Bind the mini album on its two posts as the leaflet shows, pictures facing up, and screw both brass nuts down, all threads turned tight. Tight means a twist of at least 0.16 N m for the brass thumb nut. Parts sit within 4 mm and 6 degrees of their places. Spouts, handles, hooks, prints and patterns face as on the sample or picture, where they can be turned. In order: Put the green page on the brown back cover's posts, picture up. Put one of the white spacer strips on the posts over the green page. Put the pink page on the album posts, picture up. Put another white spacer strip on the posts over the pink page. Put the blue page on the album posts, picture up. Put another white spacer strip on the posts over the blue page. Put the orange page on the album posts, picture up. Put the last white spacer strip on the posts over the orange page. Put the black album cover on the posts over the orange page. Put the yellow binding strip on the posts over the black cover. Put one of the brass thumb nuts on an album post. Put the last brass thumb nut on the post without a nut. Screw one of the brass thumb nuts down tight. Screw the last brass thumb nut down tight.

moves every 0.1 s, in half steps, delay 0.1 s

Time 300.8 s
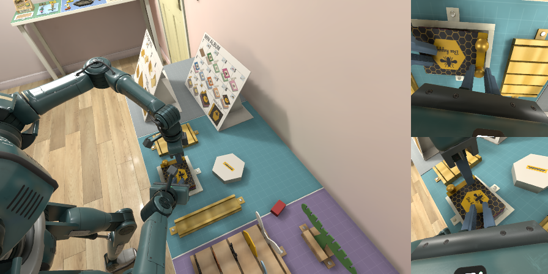C549 R465667347510564577599500487015e465599238 L462669371500600500479500598022e402599415

L500502500500528500490
L500502500501558499500
L500502500501584499500
L499500499500592500500
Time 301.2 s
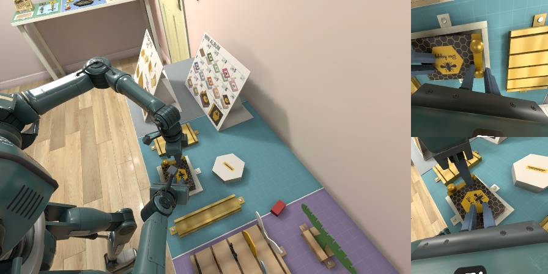C549 R465667347510563577599500487015e465599238 L462669371500600500505500600022e402599415

L499500499500564500500
L501500496500528500500
hold
L500502494
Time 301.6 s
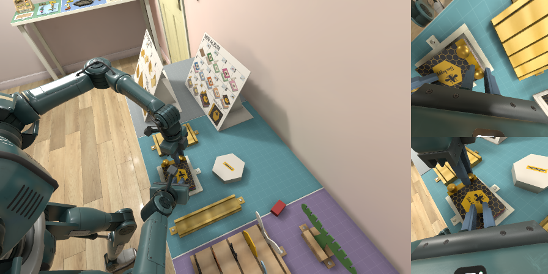C549 R465667347510564577599500487015e465599238 L462669371500600501540500592022e402600415

hold
hold
hold
L497502497499500501504
L494502497499500501511
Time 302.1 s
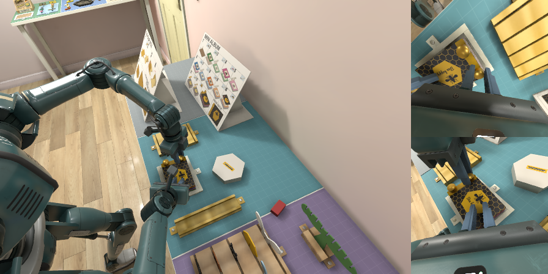C549 R465667347510564577599500487015e465599238 L462669371500600501541499591022e402600415

hold
hold
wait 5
L499502501
hold
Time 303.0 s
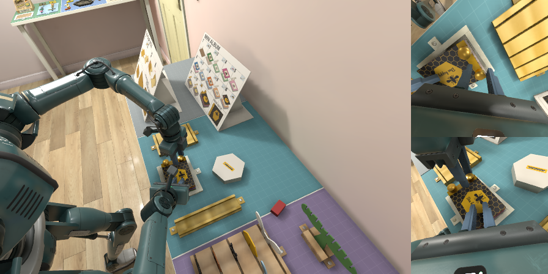C549 R465667347510563577599500487015e465599238 L461669371500600500541500591033e402600415

hold
hold
L500490500500486500500
L500480500500466500500
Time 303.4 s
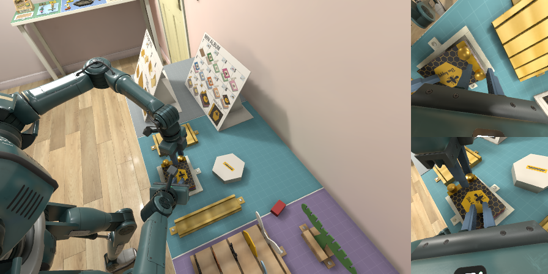C549 R465667347510564577599500487015e465599238 L461669371500600500540500591033e402600415

L503474500500434500500
L503478500500410500500e501484499
L500488500500398500500e501486499
L497496497499396501500e500492500
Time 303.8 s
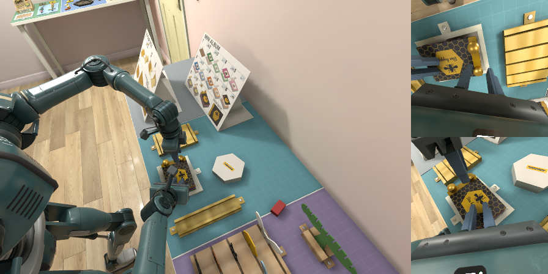C549 R465667347510564577599500487015e465599238 L461665371500600500498500600033e402597415

L494500497499396501500
L493500496500394500500
L490502496500394500500
L489500495499394501500e493490504
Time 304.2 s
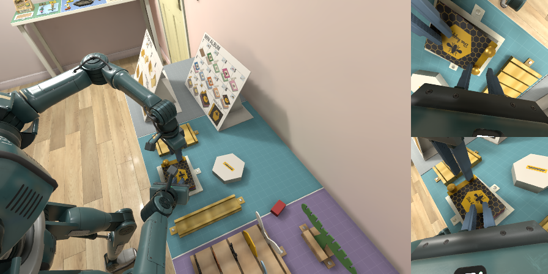C549 R465667347510564577599500487015e465599238 L460664370500600500429500570033e401596416

L489500495499396501500
L486500492499396501500
L486500492500394500500
L483502492500394500500
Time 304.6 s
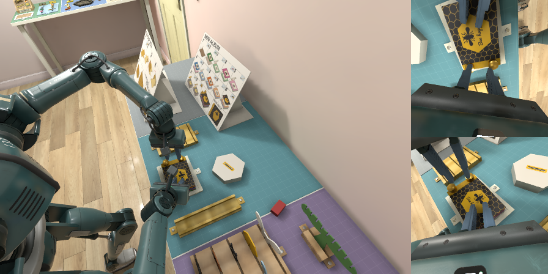C549 R465667347510564577599500487015e465599238 L457664369500600500400500501033e400594416

L484500491499396501500
L484500491499396501500
L486502492499396501500
L486502492499394501500e500490500
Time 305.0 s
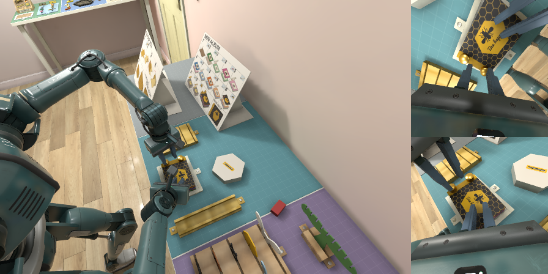C549 R465667347510564577599500487015e465599238 L454664367500600500428500431033e399594417

L486500495500394503500
L487500493501396501500
L489502495500396500500
L493500496499394501500
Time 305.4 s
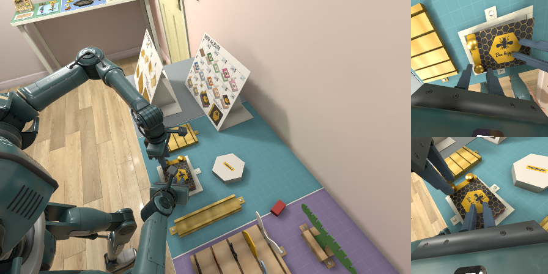C549 R465667347510564577599500487015e465599238 L450664366500600500496500400033e399592418

L494500497499394501500e499490499
L497502497500396500500
L499500499500396500500
L500500500499396501500
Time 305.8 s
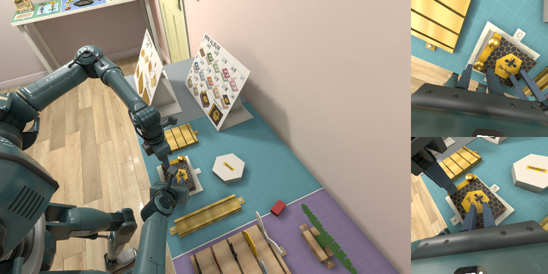C549 R465667347510563577599500487015e465599238 L449664365500600500567500426033e398590418

L500500500499394501500
L500502500499394501500
L500502500499396501500e501488496
L501500501499400501500
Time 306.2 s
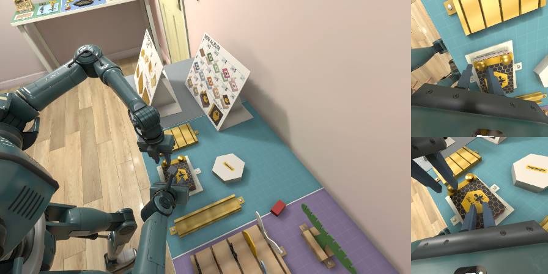C549 R465667347510564577599500487015e465599238 L449664365500600500600500494033e398590418

L501498501501426501500
L500500500501456501500
L498504493499474501500e507464484
L498504493499476501500e511402453
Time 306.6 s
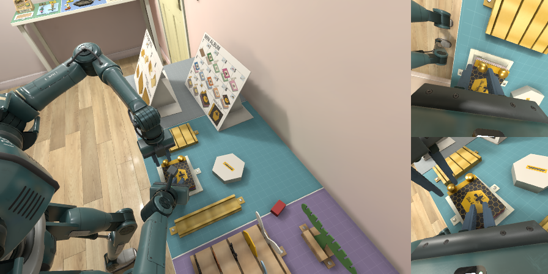C549 R465667347510564577599500487015e465599238 L449664365500600501588500547033e399588417

L501500499500474500500e512374429
L503496506500482500500e504416446
L503498506500492500500
hold
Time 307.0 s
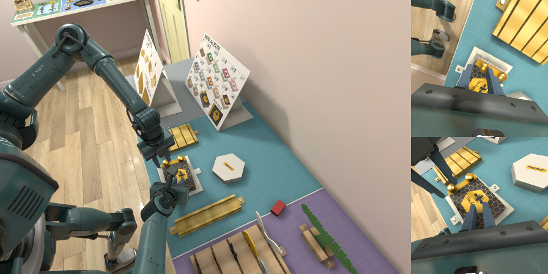C549 R465667347510563577599500487015e465599238 L449664364500600500579500561033e401568406

hold
hold
hold
hold
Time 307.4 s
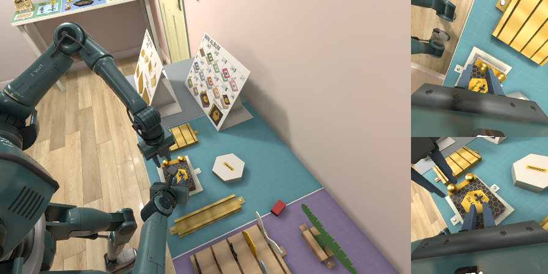C549 R465667347510564577599500487015e465599238 L449664365500600500579500562033e401568405

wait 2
L504502507500508500500
L507504512500516500500
L506510511500514500500
L502514504500508500500
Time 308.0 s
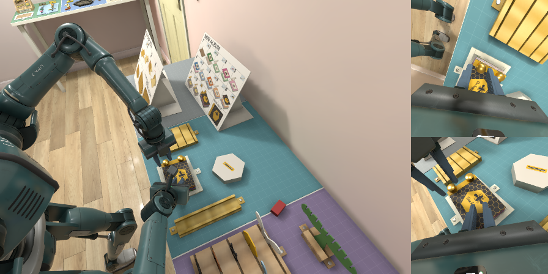C549 R465667347510564577599500487015e465599238 L450664366500600500582500557033e401569406

L501516501
L501514499
L500510500
L500504500
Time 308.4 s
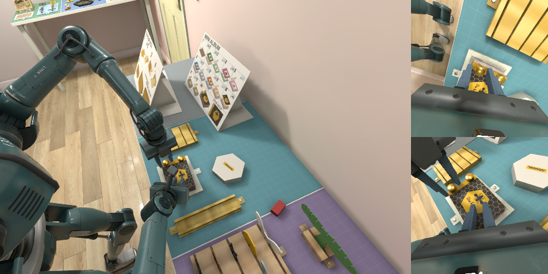C549 R465667347510564577599500487015e465599238 L450667367500600500584500554033e402571406

hold
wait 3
L501500499
hold
hold
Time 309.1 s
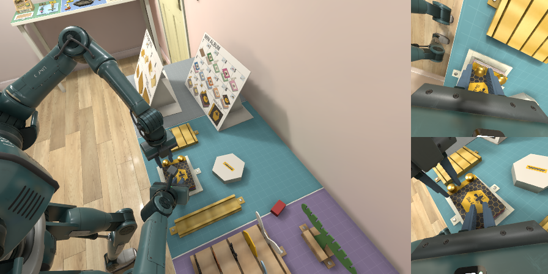C549 R465667347510564577599500487015e465599238 L450668366500600500584500554033e402571406

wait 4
L501500501500500500485
hold
hold
L501500501
hold
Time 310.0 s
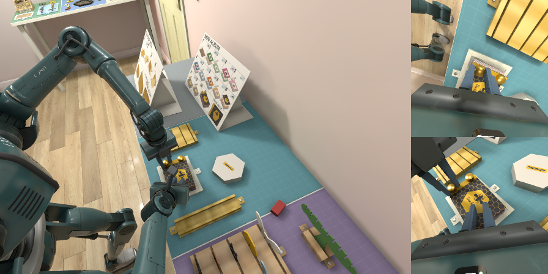C549 R465667347510564577599500487015e465599238 L450668366500600500584500554022e402571406

hold
L501502501500508500494
L501504501500522500500
L501504501500548500500
L501504501500580500500
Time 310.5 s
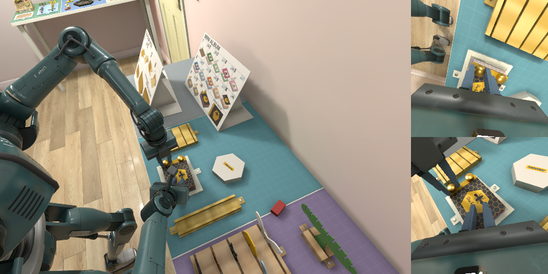C549 R465667347510564577599500487015e465599238 L450668366500600500588500548022e402571407

L501504501501600499500
L501504501500606497500
L501504501499606499500
L501504501501606499500e499516510
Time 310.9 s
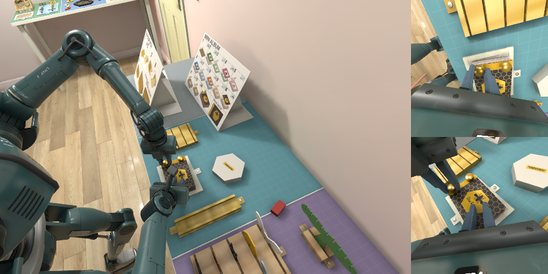C549 R465667347510564577599500487015e465599238 L450668366500600500599500484022e401575410

L501504501501608499500
L501504501500608497500
L501504501499606499500
L501504501500606500500e499514507
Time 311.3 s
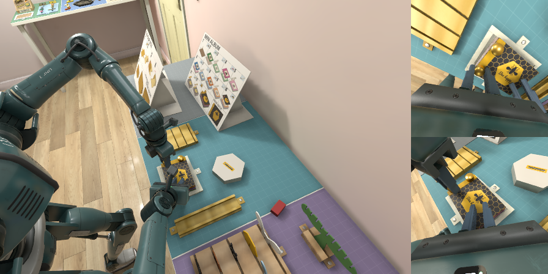C549 R465667347510564577599500487015e465599238 L450668366500600500559500419022e401579412

L501504501500608500500
L501504501500608497500
L501504501500606497500e496510507
L501504501500606500500
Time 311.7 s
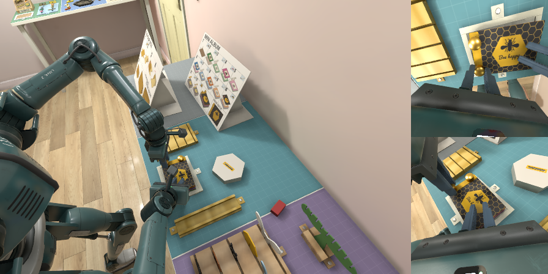C549 R465667347510564577599500487015e465599238 L450668366500600500485500401022e400582414

L501504501500608500500
L501504501501606499500
L501504501501606499500e499508504
L501504501501608499500
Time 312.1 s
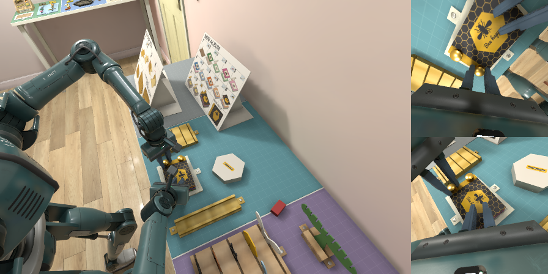C549 R465667347510564577599500487015e465599238 L450668366500600500420500439022e400585415

L501504501500608497500
L501504501500606497500
L501504501501606499500e499508504
L501504501501608499500
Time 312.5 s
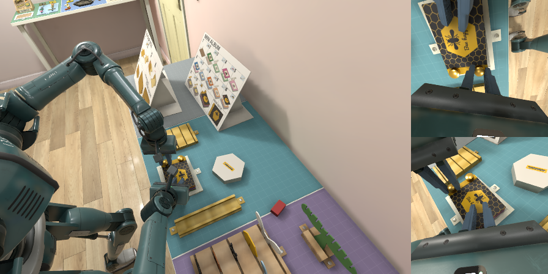C549 R465667347510564577599500487015e465599238 L450668366500600500401500513022e400587416

L501504501501608499500
L501504501500606500500e497504503
L500502503500606500500
L501504501500608500500
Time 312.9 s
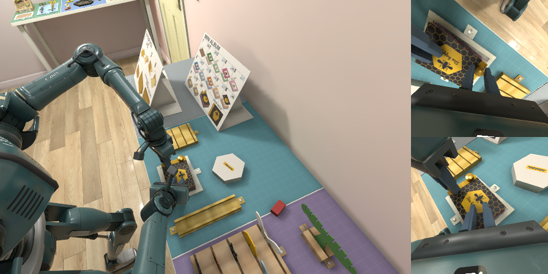C549 R465667347510563577599500487015e465599238 L450668366500600500438500579022e400588416

L503504503500606497500
L503502503500606497500
L501502501500598500500e499500501
L501502501500584500500
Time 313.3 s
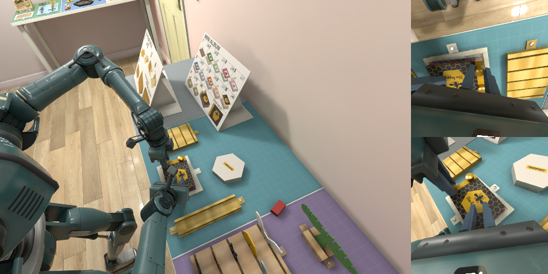C549 R465667347510564577599500487015e465599238 L450668366500600500511500599022e399590417

L501502501500558500500
L501502501500526500500
hold
hold
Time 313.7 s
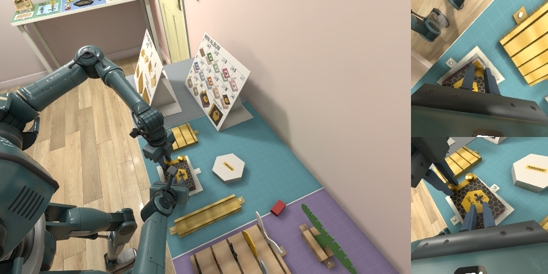C549 R465667347510564577599500487015e465599238 L450668366500600500552500585022e399590417

L501502501500500500511
hold
hold
L500502500
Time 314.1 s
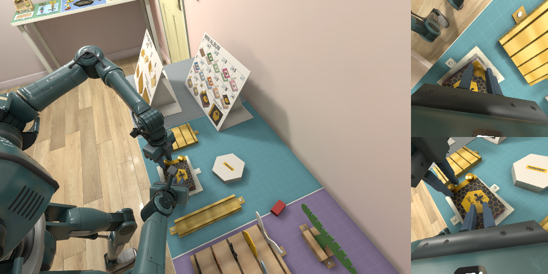C549 R465667347510564577599500487015e465599238 L450668366500600500553500585033e399590417

L500502500500498500500
L500500500500484500500
L500496500500466500500
L500496500500436500500
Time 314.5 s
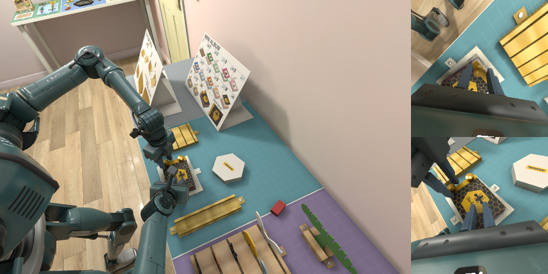C549 R465667347510564577599500487015e465599238 L450668367500600500548500587033e399590417

L500500500500410500500
L501502501499400501500e501488496
L501500501499396501500
L503500500500394500500
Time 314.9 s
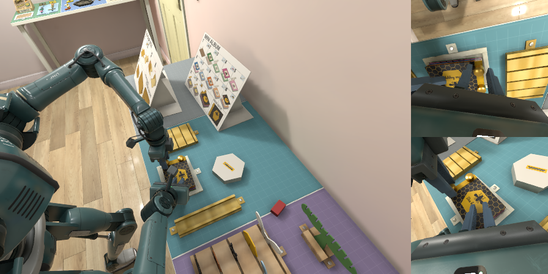C549 R465667347510564577599500487015e465599238 L450668367500600500492500600033e399589417

L501500499500396503500
L500500500499396501500
L500500500500394500500
L500502500500396500500
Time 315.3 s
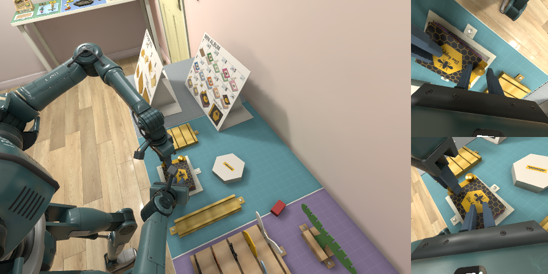C549 R465667347510564577599500487015e465599238 L450668366500600500425500566033e399588416

L500502500499396501500e501486496
L500500500499396501500
L500500500499396501500
L501500501500396500500
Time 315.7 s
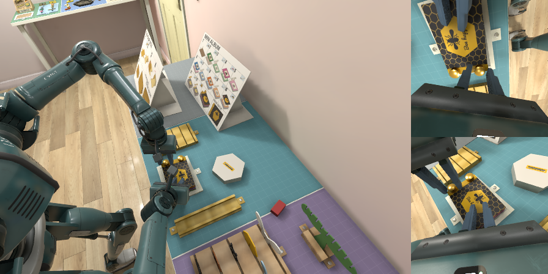C549 R465667347510564576599500487015e465599238 L450668367500600500400500495033e400585415

L501500501500394500500
L501500499499394501500
L500502500499396501500e504488493
L500502500500396503500
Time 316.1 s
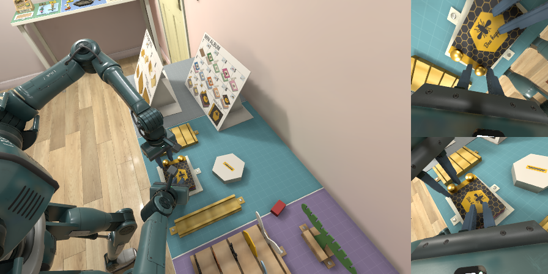C549 R465667347510564577599500487015e465599238 L450668366500600500432500427033e400584415

L501500499499396501500
L501500501500396500500
L500500500501396501500e501480490
L500500500500396503500
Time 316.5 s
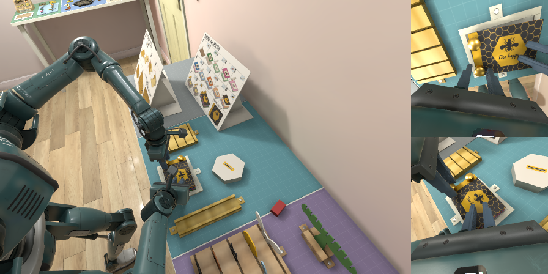C549 R465667347510564577599500487015e465599238 L450668367500600500502500400033e400581414

L500500500499396501500
L500502500500396500500
L500502500500394500500
L501500499499396501500e504480487
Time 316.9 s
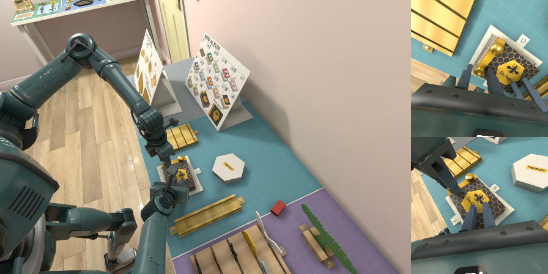C549 R465667347510564577599500487015e465599238 L450668367500600500571500429033e401578412

L500500500499396501500
L501500501501396501500
L500502500500398503500
L501500501499410501500
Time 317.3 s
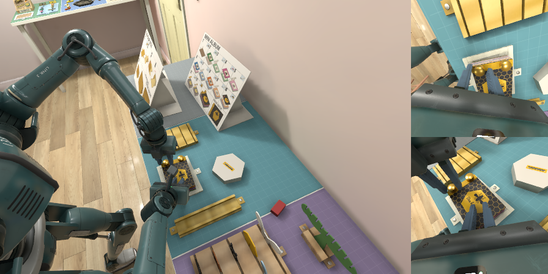C549 R465667347510564577599500487015e465599238 L450668366500600500600500499033e401574409

L501500499500428500500
L500500500500458500500
L500500500
hold
